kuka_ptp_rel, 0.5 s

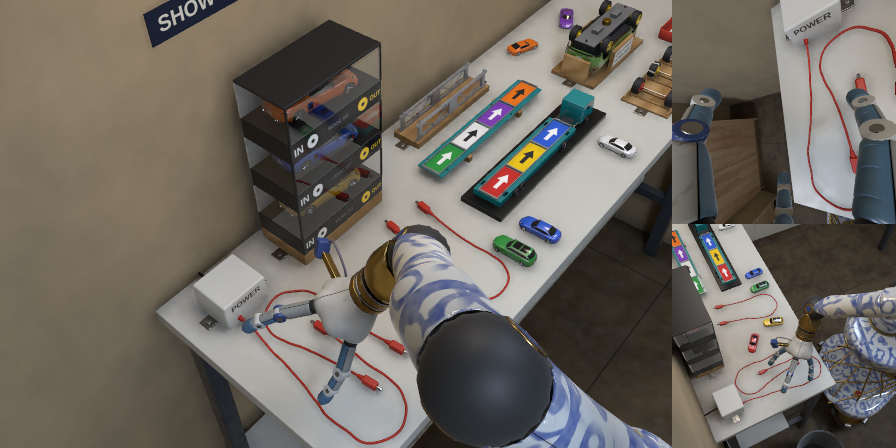R joints -69 35 -76 128 92 59 59, 500 160 120, 40 49 -78, -39 -67 -63, 142, tips 0 -82 147, 71 41 147, -71 41 147. Torso joints 465. Base. Camera -7 395 955, 58 -35 -73, -57 -82 -6

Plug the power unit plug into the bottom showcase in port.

PTP_REL {A1 -8.87, A2 6.52, A3 -13.13, A4 8.84, A5 15.46, A6 -7.75, A7 20.02}
